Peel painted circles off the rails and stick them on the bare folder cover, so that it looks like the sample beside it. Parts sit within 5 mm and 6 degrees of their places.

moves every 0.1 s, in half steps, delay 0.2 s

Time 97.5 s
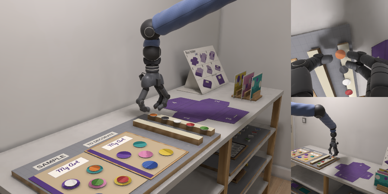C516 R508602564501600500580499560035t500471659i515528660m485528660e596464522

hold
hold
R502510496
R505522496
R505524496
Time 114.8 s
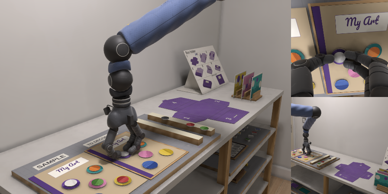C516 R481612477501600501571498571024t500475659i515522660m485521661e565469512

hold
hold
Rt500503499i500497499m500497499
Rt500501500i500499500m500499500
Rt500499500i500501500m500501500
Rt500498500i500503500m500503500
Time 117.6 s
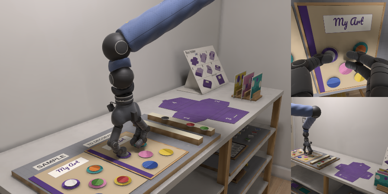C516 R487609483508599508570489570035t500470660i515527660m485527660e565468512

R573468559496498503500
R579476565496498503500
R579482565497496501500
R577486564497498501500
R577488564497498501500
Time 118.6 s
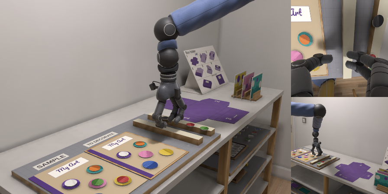C516 R527599518503600503567495574035t500470659i515528660m485528660e619462525

R578502562499498502500e577500496
R565504553499498502500e560504494
R551506541499498502500
R531506523
R518508512
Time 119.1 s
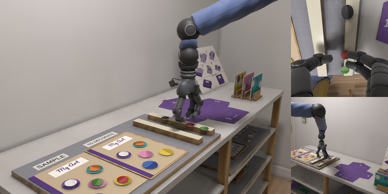C516 R543600532501600502566498575035t500470659i515528660m485528660e636462524

R507502504500500500500
hold
R504496497
hold
R502498496
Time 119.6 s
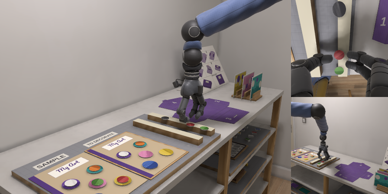C516 R547602535501600501566498575035t500470659i515528660m485528660e640462524

R502508496
R502520496
R502522496
R502516496
R501510498
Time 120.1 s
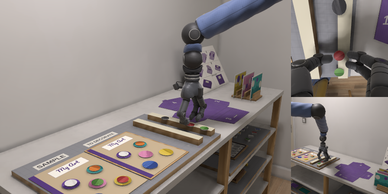C516 R547605534501600501566498575035t500470659i515528660m485528660e639462524

R501506498
hold
R504498497
hold
hold
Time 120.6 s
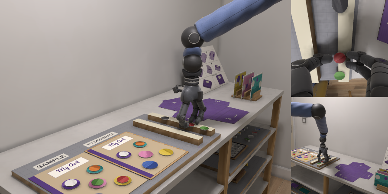C516 R547608534501600501566498575035t500470659i515528660m485528660e637462524

R501498498
R501500498
hold
hold
R502496496
R502492496
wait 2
R502496496
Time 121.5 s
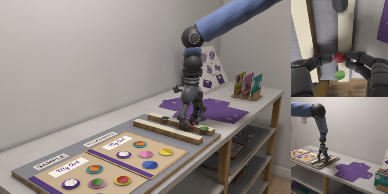C516 R547608534501600502566498575035t500470659i515528660m485528660e637462524

hold
Rt500504500i500496500m500496500
Rt500505500i500495500m500495500
Ri500495500m500495500
Rt500503500i500495500m500495500
Rt500503500i500495500m500495500
Rt500498500i500498500m500495500
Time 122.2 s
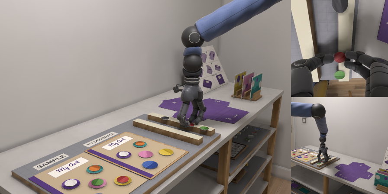C516 R547608534501600501566498575027t500475659i515524660m485524660e637462524

Rt500500499i500499499m500499499
Rt500502498i500498498m500498498
Rt500504498i500497498m500497498
R501490498
R500482496t500504498i500495498m500496498
R493474483
R485472465
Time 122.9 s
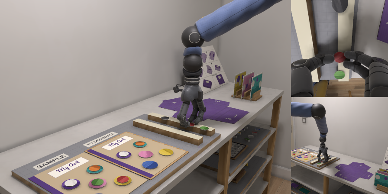C516 R547607534501600501566498575024t500475659i515522660m485521660e638462524

R471474444t500505498
R463482426
R454490412
R452494404
R452498404
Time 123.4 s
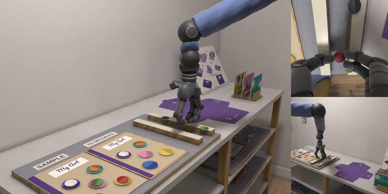C516 R541602524501600502566498575024t500475659i515522660m485521660e634462524

R452500404
R452504404
R453508406
R458510414e423506495
R465512429e433502494
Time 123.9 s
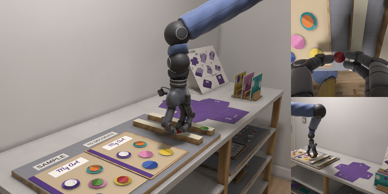C516 R528602499501600502566498575024t500475659i515522660m485521660e617463525

R475510450e451502494
R485510465e468504496
R494508481e483504498
R498504490e491500500
hold
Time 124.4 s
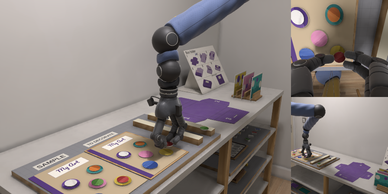C516 R519606482501600502566498575024t500475659i515522660m485521660e601464523

hold
hold
R499508502
R496518503
R496520503
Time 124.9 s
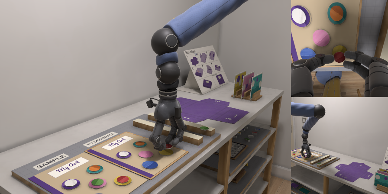C516 R519607481501600501566498575024t500475659i515522660m485521660e599464523

R499516502
R502510501
R503504499
hold
hold
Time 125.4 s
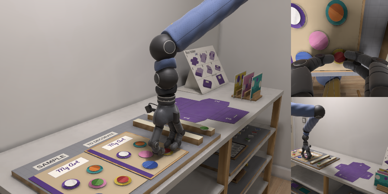C516 R518612482501600501566498575024t500475659i515522660m485521660e597465522

R501498498t500504498i500497499m500497499
Rt500501500i500499500m500499500
Rt500499500i500501500m500501500
Rt500497500i500502500m500502500
Rt500497500i500503500m500503500
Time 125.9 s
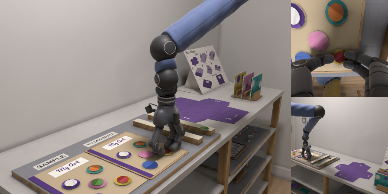C516 R518612482501600501566498575024t500475659i515522660m485521660e597466522

Rt500498500i500503500m500504500
Rt500500499
Rt500501500
hold
R504486500503500499500
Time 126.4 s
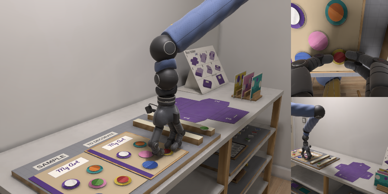C516 R518612482501600501566498575031t500472658i515525660m485525660e597466522

R508478506506500497500
R518480517509500491500
R523492521513500489500
R517504516
R508512506505500496500
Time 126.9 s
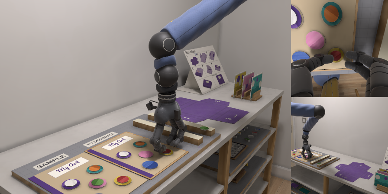C516 R520609485505600506566492575030t500473659i515525660m485526660e597465522

R504510500
R502506496
hold
Rt500498502
hold
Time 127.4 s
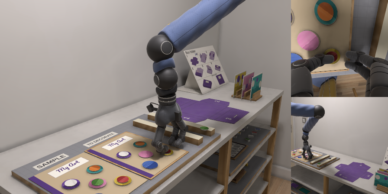C516 R522611487508599509565488575029t500474657i515525660m485526660e594466522

hold
R507488504t500494503i500503500m500502500
R513472509500500500500t500493503
R530458525499500502500t500496502i500502500m500502500
R546450541498500504500t500500499
R565456560495500504500t500502499
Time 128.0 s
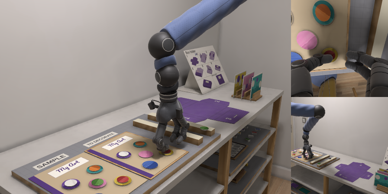C516 R523608489507599508565489575036t500469660i515528660m485527660e597465522

R578466571
R581476577496500503500
R579484577495500504500
R583492578495500504500e614496491
R578498574496500503500e601502489
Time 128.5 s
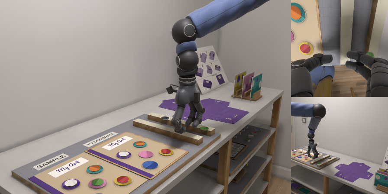C516 R541600506504600505566494575035t500470659i515528660m485528660e626463525

R566504563496500503500
R553508549
R533508531499500502500
R517508514
R507504504
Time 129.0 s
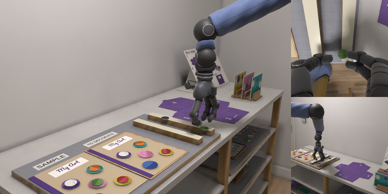C516 R558601523501600501566498575035t500470659i515528660m485528660e651462522

hold
hold
hold
R504508497
R504522497
R501524498
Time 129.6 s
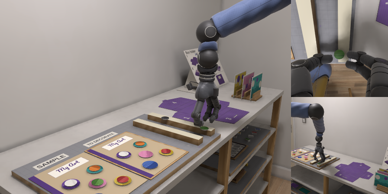C516 R560602524501600501566499575035t500470659i515528660m485528660e653462522

R501518498
R502510496
R502504496
R502500496
hold
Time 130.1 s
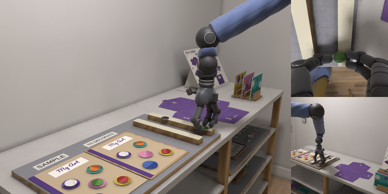C516 R560608524501600501566498575035t500470659i515528660m485528660e649462523

hold
R501496498
R501494498
hold
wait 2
Rt500505500i500495500m500495500
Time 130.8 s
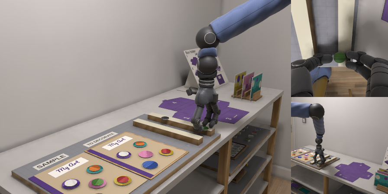C516 R560608524501600501566498575035t500470659i515528660m485528660e649462523

hold
R504494497i500495500m500495500
Rt500503500i500495500m500495500
Rt500498500i500495500m500495500
R501498498t500498499i500498500m500495500
Rt500501498i500499499m500499499
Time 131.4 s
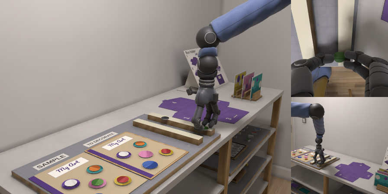C516 R560607524501600501566498575025t500475659i515522660m485522660e650462522

Rt500503499i500498499m500499499
Rt500505498i500497498m500497498
Rt500503499i500497499m500498499
R501492498
R501486498t500503499
R493480492
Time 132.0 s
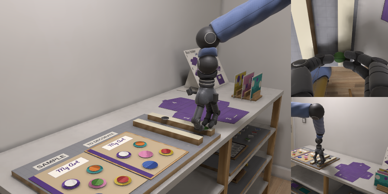C516 R560608524501600501566498575024t500474658i515522660m485521660e649462523

R481474481
R460474465e470508505
R441480450
R425486437
R417492431
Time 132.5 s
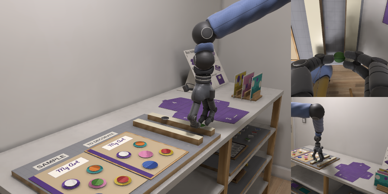C516 R552602518501600501566499575024t500474659i515522660m485521660e645462523

R413496429i500497498
R413498429
R414500427
R414500427m500497499
R415504430t500504498
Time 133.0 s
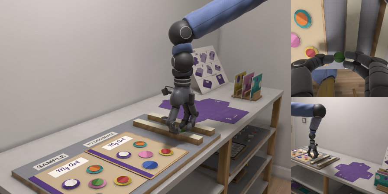C516 R531602502501600501566498575024t500474659i515522660m485521660e624463525

R413506429e387498487
R419508431e394500482
R429506442e410502481
R452512454i500496499
R465510468
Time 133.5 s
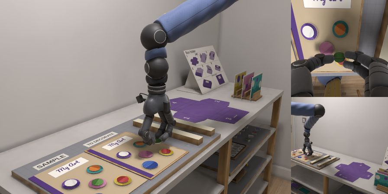C516 R508604484501600501566498575024t500474659i515521660m485521660e594463522

R480508478
R490506488
R498502495
R499498497
hold
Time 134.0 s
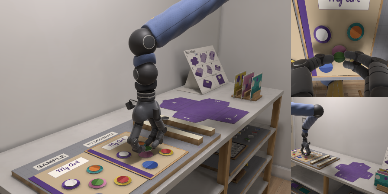C516 R501607478501600501566498575024t500474659i515521660m485521660e582465518

hold
hold
R502508501
R498518504
R498520504
R500514500
